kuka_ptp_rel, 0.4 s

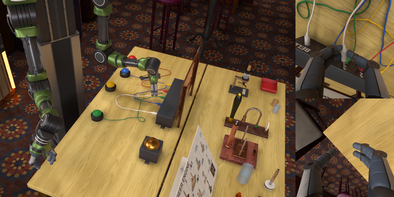R joints 14 9 99 -39 -94 -112, 502 -399 122, 0 0 -100, 0 100 0, 40, tips 0 -29 145, 12 28 147, -12 28 147. L joints 21 -9 113 -32 -113 -67, 372 380 85, 20 0 -98, -77 61 -16, 8, tips 0 11 143, 12 -13 145, -12 -14 145. Torso joints 681. Base. Camera 1408 -619 1277, -56 51 -65, 63 77 7

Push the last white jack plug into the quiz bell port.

R: GRIP(40.0)
L: PTP_REL {A1 -13.30, A2 2.49, A3 -2.32, A4 3.06, A5 0.08, A6 5.22}
L: GRIP(0.0)
